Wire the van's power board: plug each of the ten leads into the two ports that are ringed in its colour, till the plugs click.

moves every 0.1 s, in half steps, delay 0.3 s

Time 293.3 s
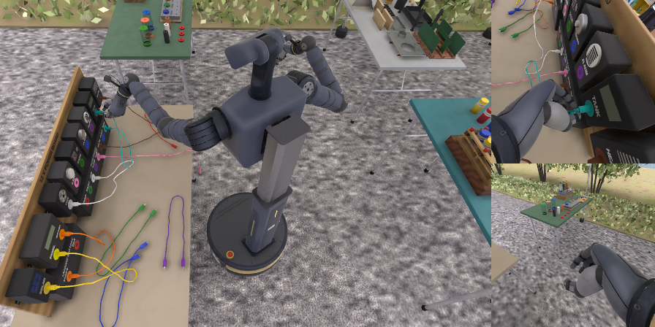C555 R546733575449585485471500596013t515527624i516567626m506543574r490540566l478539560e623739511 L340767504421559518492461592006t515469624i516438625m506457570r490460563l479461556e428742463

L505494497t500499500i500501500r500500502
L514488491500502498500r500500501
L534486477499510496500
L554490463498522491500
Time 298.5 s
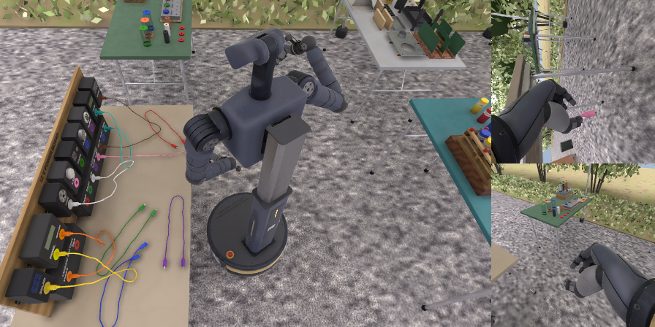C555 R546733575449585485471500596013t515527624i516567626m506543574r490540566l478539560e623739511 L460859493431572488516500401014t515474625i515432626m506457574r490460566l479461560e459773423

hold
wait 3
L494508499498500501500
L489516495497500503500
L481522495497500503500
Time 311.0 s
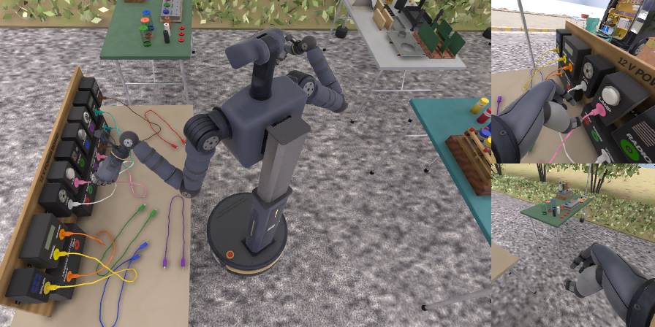C555 R547733575449585485471500596013t515527624i516567626m506543574r490540566l478539560e623739511 L362756403432573507509499600013t515473625i515433626m506457574r490459565l479461559e457772404

L529528464503552480500
L542524471500554484500
L549524477499554487500
L549524485499554494500
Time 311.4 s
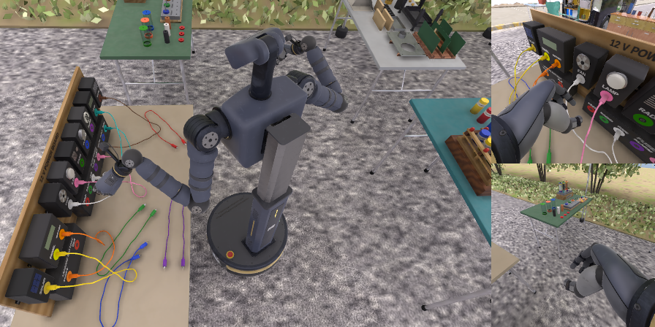C555 R546733575449585485471500596013t515527624i516567626m506543574r490540566l478539560e623739511 L368761397449580533546493588013t515473625i515433626m507457574r490460566l479461559e467769385

L545526490502556500500
L537530492505556505500
L527534490506556508500
L517540490508556508500
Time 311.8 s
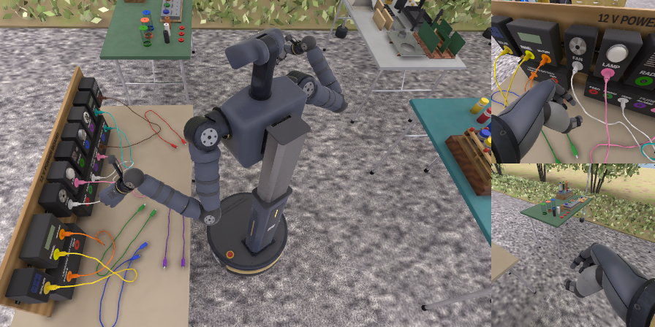C555 R546733575449585485471500596013t515527624i516567626m506543574r490540566l478539560e623739511 L377765393470584546573489568013t515473625i515433626m507457574r490460566l479461559e480762371

L509544488512554509500
L504546491514554510500
L502548490514554510500
L499552494513554507500
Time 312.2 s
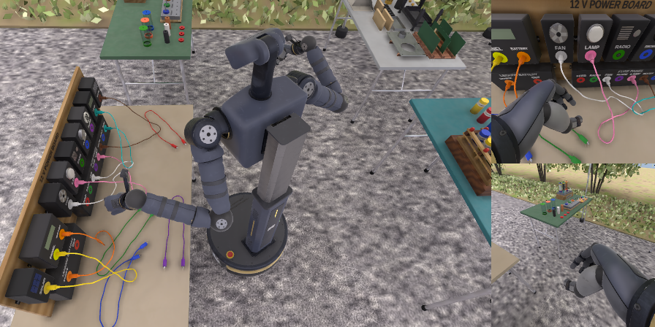C555 R547733575449585485471500596013t515527624i516567626m506543574r490540566l478539560e623739511 L384772391489582557594490532013t515473625i515433626m507457574r490460566l479461559e490754363

L499556496511554505500
L498562500512554503500
L498564501510552502500
L499564504506548501500
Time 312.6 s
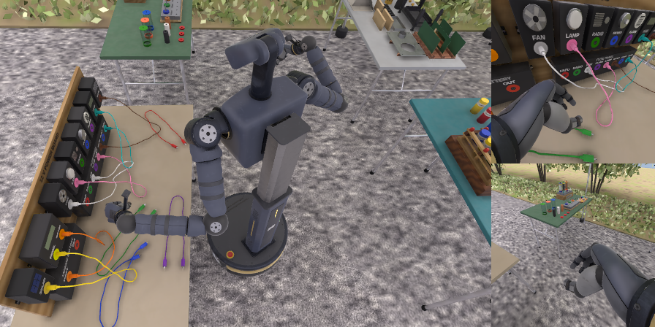C555 R547733575449585485471500596013t515527624i516567626m506543574r490540566l478539560e623739511 L386783389511575565599496488013t515473625i515433626m507457574r490460566l479461559e484751358

L503560507502540500500
L504550509500524500500
L506538510500512502500
L506524508
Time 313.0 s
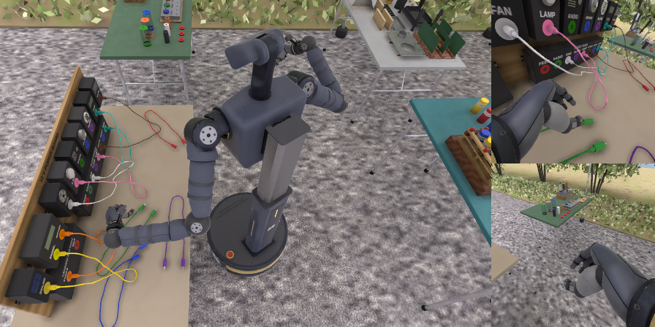C555 R546733575449585485471500596013t515527624i516567626m506543574r490540566l478539560e623739511 L387797389534570562588500452013t515473625i515433626m507457574r490460566l479461559e467752358

L505512503498500500500
L501504502
hold
hold
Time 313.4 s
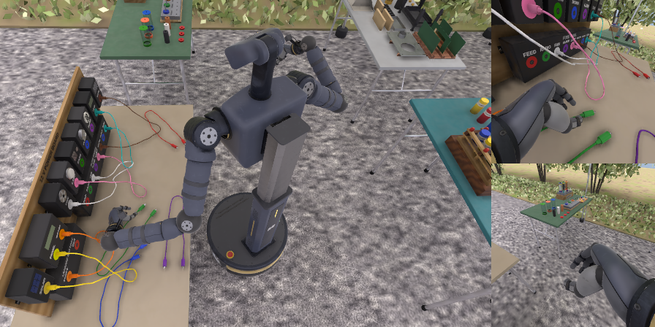C555 R546733575449585485471500596013t515527624i516567626m506543574r490540566l478539560e623739511 L388805391541570558581501442013t515473625i515433626m507457574r490460566l479461559e461754361

hold
L508504508500498500500
L516508520
L522516528500498500500
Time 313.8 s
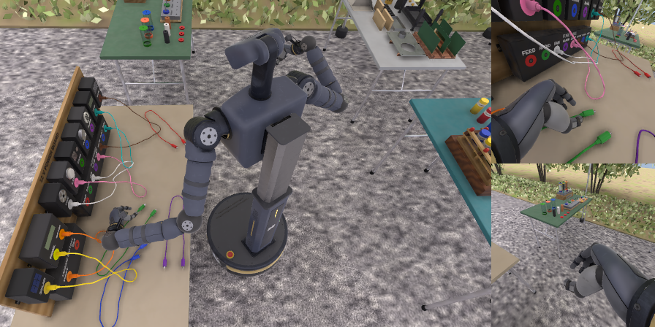C555 R546733575449585485471500596013t515527624i516567626m506543574r490540566l478539560e623739511 L388806391541571558581500442013t515473625i515433626m507457574r490460566l479461559e461754361

L522524530500496500500
L517528523
L511528513
L505524505
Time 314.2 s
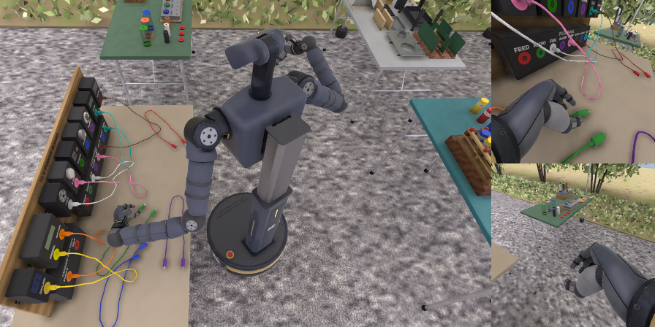C555 R546733575449585485471500596013t515527624i516567626m506543574r490540566l478539560e623739511 L391807395541571558582500443013t515473625i515433626m507457574r490460566l479461559e465755362

L501516502
L500506500
L500502500
hold
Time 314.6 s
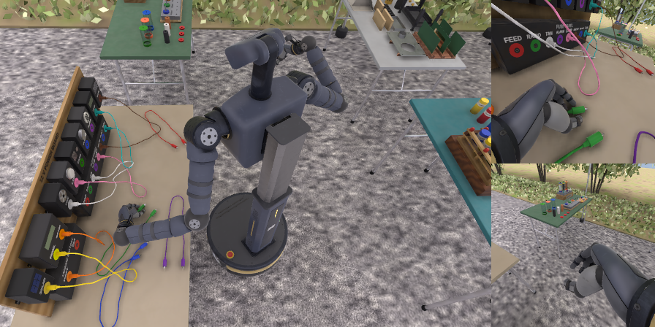C555 R546733575449585485471500596013t515527624i516567626m506543574r490540566l478539560e623739511 L393814398540571559583500444013t515473625i515433626m507457574r490460566l479461559e467758365

Lt499495500i500505500
Li500506500
Lt499494500
Lt499494500i500507500
Lt499494500i501506500
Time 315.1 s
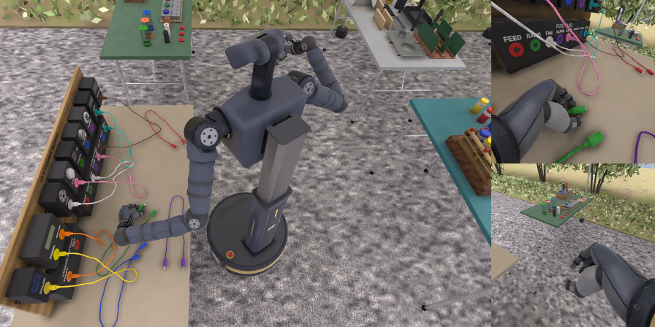C555 R547733575449585485471500596013t515527624i516567626m506543574r490540566l478539560e623739511 L393814398540571559583500444013t516473625i515434626m507457574r490460566l479461559e467758365

Lt499494500
Lt499494498i501507498
Lt500488495i502512495m500500497r500500497l500500498
Lt501483493i503517493
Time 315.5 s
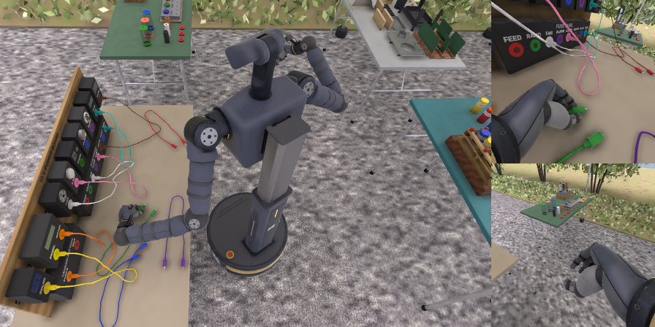C555 R547733575449585485471500596013t515527624i516567626m506543574r490540566l478539560e623739511 L393814398540571559583500444004t516467625i515440626m507457574r490460566l479461559e467758365

Lm500500497r500500497l501500497
Lt500485495i502514495m500500497r500500497
Lt499490497i501510497m500500497l501499498
Lt499492498i501508498m500500497r500500497l500500498
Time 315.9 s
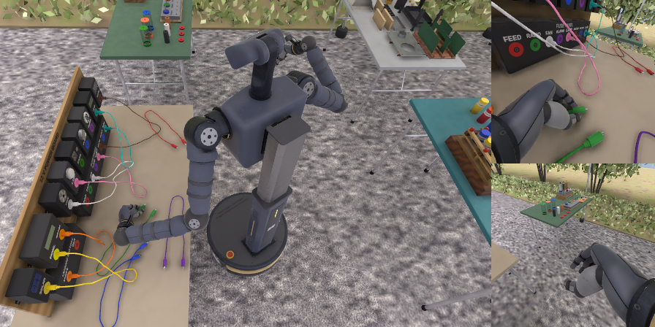C555 R547733575449585485471500596013t515527624i516567626m506543574r490540566l478539560e623739511 L393814398540571559583500444002t516466625i516441626m507457573r490460564l479461558e467758365

Lt500493498i501507498
Lt500498499i500503499m500500501r500500501l500501500
Lt500501500i500500499l500500501
Lt500502500i500498500
Lt500503500i500497500
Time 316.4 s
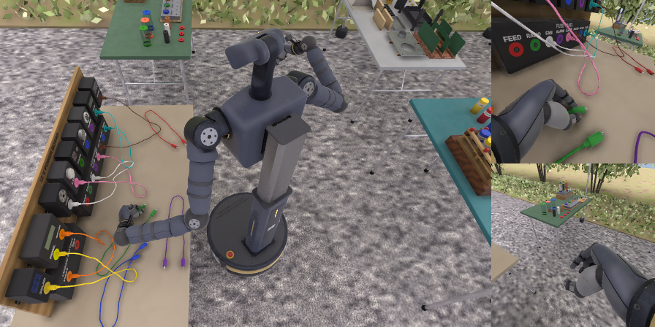C555 R547733575449585485471500596013t515527624i516567626m506543574r490540566l478539560e623739511 L393814398540571559583500444003t516466625i516441626m507456568r490460560l479460555e467758365

Li500497500
hold
Li499497500
Lt499496500i500503500m499500505r500500504l500501504
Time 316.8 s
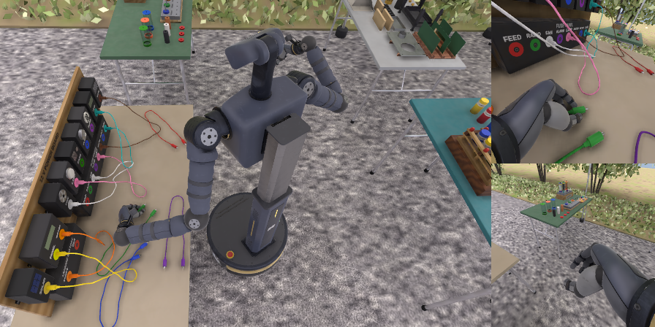C555 R547733575449585485471500596013t515527624i516567626m506543574r490540566l478539560e623739511 L393814398540571559583500444006t516468625i516439626m507456570r490460562l478460556e467758365

Lt499495500i500504500
hold
Lt499499500i500501500
Lt499493498i501506498m500500499l501499499
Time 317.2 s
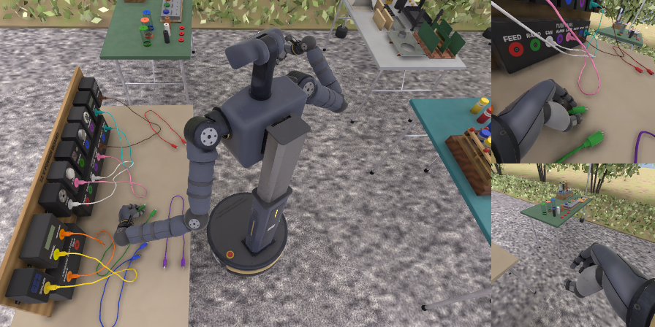C555 R546733575449585485471500596013t515527624i516567626m506543574r490540566l478539560e623739511 L393814398540571559583500444007t516469625i516438625m507457571r490460563l478461556e467758365

Lt500487496i502512496m500500497r500500497l501499497
Lt500484494i502516494
Lt499489496i501510496m500500497r500500497l501500497
Lt499494498i500506498m500500497r500500497l501500498
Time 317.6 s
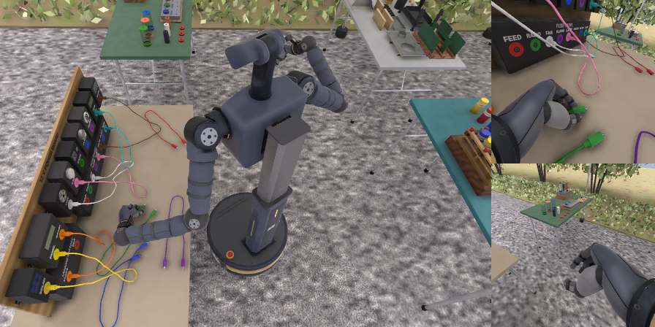C555 R546733575449585485471500596013t515527624i516567626m506543574r490540566l478539560e623739511 L393814398540571559583500444003t516466625i516440625m506456574r490460566l479461559e467758365

Li501506498m500500497l500500498
Lm500500497r500500497l500500498
Lm500500497l500500498
L500490500m500500497r500499498l500499498
L502476500500498500500
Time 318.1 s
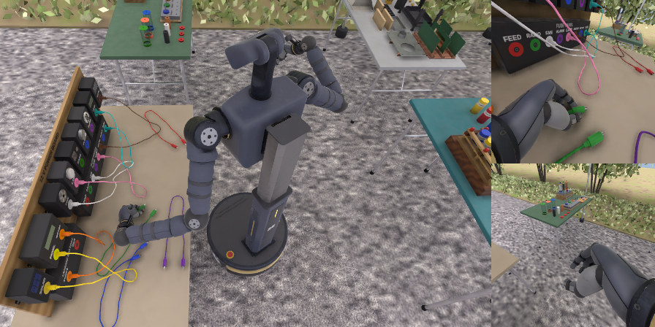C555 R547733575449585485471500596013t515527624i516567626m506543574r490540566l478539560e623739511 L393814398540571559583500444003t516466624i516440625m506456569r490460561l479460555e467758365

L505458503500488500500m500500497
L511446507496476499500t501494498r500499499l500499499
L512448511490462498500
L507458514484454498500
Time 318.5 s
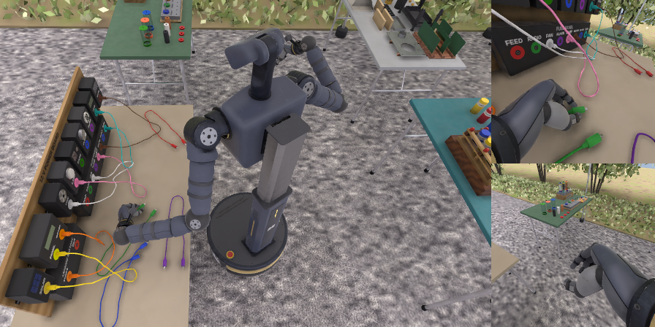C555 R546733575449585485471500596013t515527624i516567626m506543574r490540566l478539560e623739511 L393811399539571559584500445003t515466624i516440625m506456566r490459559l479459553e468757364

L501466515476452496500
L492472517469456493500r499499499e543492502
L488478518465460490500t501492498e514498503
L481484518462464487500t501491498i501508498m500499499e485498494
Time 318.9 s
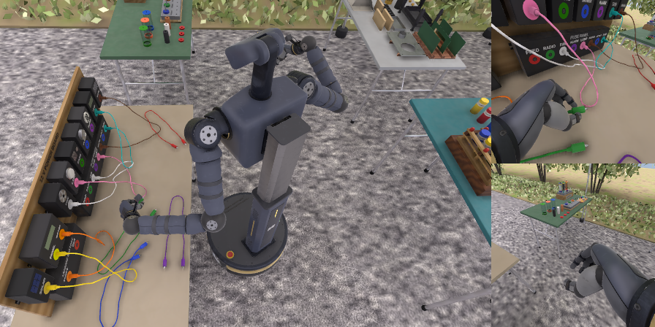C555 R547733575449585485471500596013t515527624i516567626m506543574r490540566l478539560e623739511 L395801401523576561596494471003t516466624i516441625m506456564r490459558l478459552e483756363

L477488517459468482500t501489497i501510497r500499499l500500499e454498485
L474490516460468478500t501488496i502512496e429508497
L468494515462466477500t501487496i502513495
L463496516467462476500t502486495i503515494
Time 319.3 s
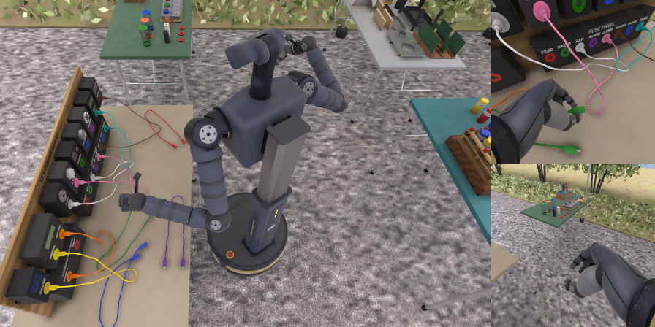C555 R547733575449585485471500596013t515527624i516567626m506543574r490540566l478539560e623739511 L392797404515589544598483502003t516466624i516440625m506455564r490458557l478459552e487754363

L462498514476456478500
L460500511487450485500i502514495
L465502510497448493500t501488496i501512496m500500499
L469504509504446499500t501489497i501510497
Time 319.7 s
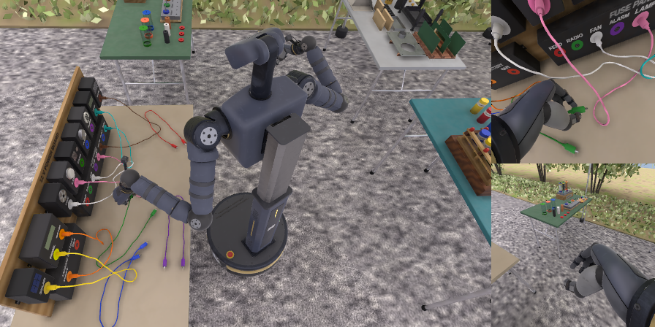C555 R546733575449585485471500596013t515527624i516567626m506543574r490540566l478539560e623739511 L385796407522594526590470533003t516465624i516441625m506455563r490457556l478459551e470758365

L474504506508446508500t500491497i502509497r500499499
L476504507509448514500t499494498i501506498
L478504507508450518500m500500501r500500501e515522543
L480504508508450520500r500501501l501500501e517522543
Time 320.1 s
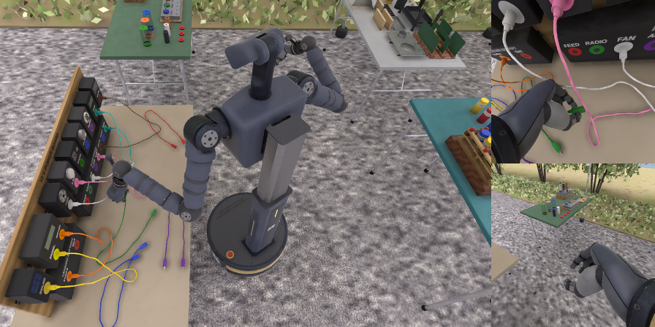C555 R546733575449585485471500596013t515527624i516567626m506543574r490540566l478539560e623739511 L377796409514593533569467564003t516466624i516441625m506455563r490457556l478459551e460763375

L482506506507450522500i501507498e521522548
L482506508506450526500e518514535
L479504509504452528500e509506514
L479506509502452527500e500502508
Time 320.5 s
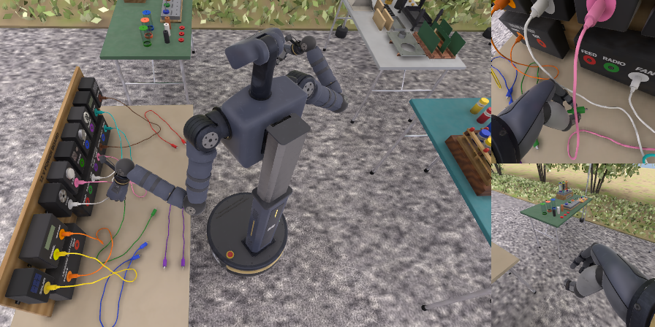C555 R546733575449585485471500596013t515527624i516567626m506543574r490540566l478539560e623739511 L372797410488591539545470584003t515466624i516440625m506455563r490457557l478459551e462768385

L479508509500452527500e493504519
L477508511498452526500e484504525
L473506510496452526500e476508540
L467506511494452523500e472510557
